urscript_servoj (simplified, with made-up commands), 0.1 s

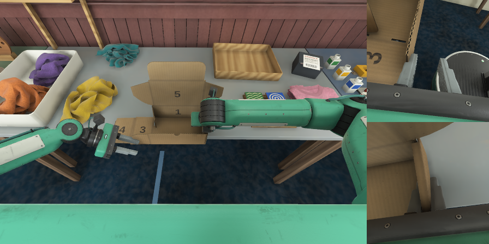R joints 69 33 -92 120 -139 87 -91, 521 -82 787, 45 0 -89, 0 -100 0, 9. L joints 28 69 -56 120 116 -43 108, 411 182 790, 0 -85 -52, -100 -1 0, 34. Torso joints 561. Base. Head 0 54. Camera 126 2 1342, 59 0 -81, 0 -100 0
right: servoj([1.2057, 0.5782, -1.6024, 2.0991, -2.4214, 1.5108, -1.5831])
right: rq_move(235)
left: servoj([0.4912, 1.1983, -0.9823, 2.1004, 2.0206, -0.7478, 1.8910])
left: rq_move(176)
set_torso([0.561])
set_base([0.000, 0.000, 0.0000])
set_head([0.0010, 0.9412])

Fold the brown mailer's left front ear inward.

right: servoj([1.2003, 0.5796, -1.6065, 2.0956, -2.4261, 1.5009, -1.5849])
right: rq_move(245)
left: servoj([0.5046, 1.1483, -0.9526, 2.0284, 2.0835, -0.7914, 1.8442])
left: rq_move(152)
set_base([0.000, 0.000, -0.0001])
